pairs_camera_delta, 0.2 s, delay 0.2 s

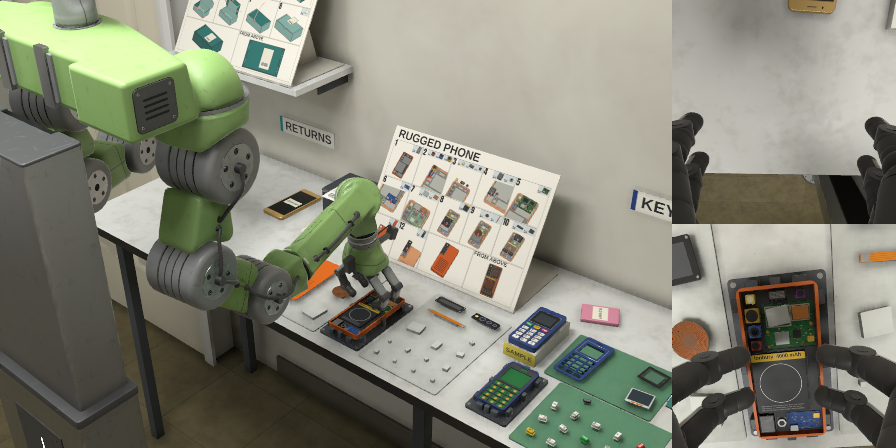R 71 151 1773, 12 79 60, 70 36 -62, 48, tips 18 -32 133, 18 31 133, -18 32 133, -18 -32 133. L -287 -121 2035, 3 86 50, 75 31 -59, 126, tips 18 74 147, 18 -74 147, -18 -74 147, -18 74 147. Base. Camera 1077, -3 -86 -50

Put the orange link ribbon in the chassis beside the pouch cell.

R: position x=+43 y=+2 z=-5 rotation rx=-0.8 ry=+20.3 rz=+13.8 grip=-25 thumb thumb_x=+0 thumb_y=+8 thumb_z=-2 index index_x=+0 index_y=-18 index_z=-2 middle middle_x=+0 middle_y=-18 middle_z=-2 ring ring_x=+0 ring_y=+18 ring_z=-2 | L: position x=+0 y=+0 z=+0 rotation rx=+0.0 ry=+0.0 rz=+0.0 | base forward=+0 left=+0 turn_left=+0.0
